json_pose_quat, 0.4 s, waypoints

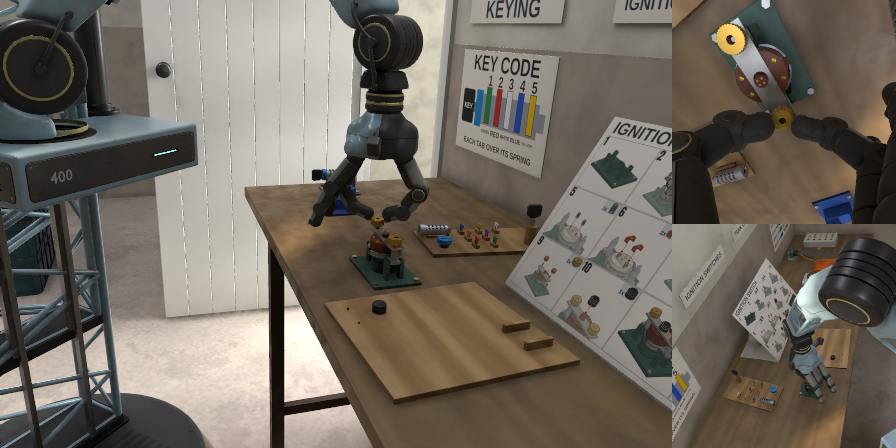R 537 254 83, -1 0 -100, -97 -23 1, 14, tips 0 -21 159, 30 98 176, 0 16 161, -30 94 176. Camera 887 -555 376, -44 83 -33, 88 48 3
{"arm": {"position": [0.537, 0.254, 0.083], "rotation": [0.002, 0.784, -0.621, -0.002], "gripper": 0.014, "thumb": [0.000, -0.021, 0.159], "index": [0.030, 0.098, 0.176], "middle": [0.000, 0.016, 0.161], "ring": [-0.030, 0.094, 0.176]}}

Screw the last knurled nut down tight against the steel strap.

{"arm": {"position": [0.537, 0.255, 0.081], "rotation": [0.007, 0.796, -0.606, -0.003], "gripper": 0.013, "thumb": [0.000, -0.022, 0.159], "index": [0.030, 0.098, 0.175], "middle": [0.000, 0.017, 0.161]}}
